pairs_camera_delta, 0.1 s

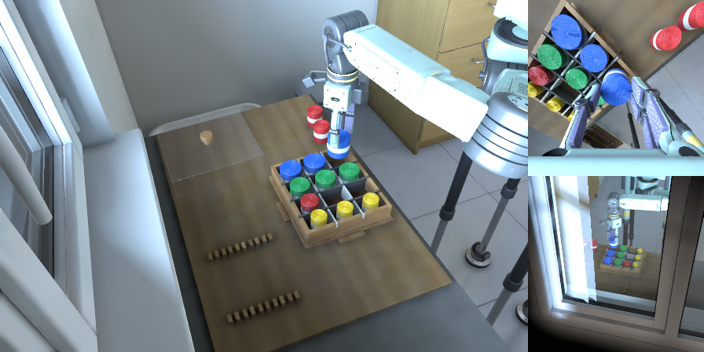R 171 -98 1003, 7 71 70, 43 -66 62, 48. Base. Camera 781, -7 -71 -70

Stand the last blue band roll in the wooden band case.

position x=+1 y=+11 z=+11 rotation rx=+0.0 ry=+0.0 rz=+0.0 grip=-8 | base forward=+0 left=+0 turn_left=+0.0
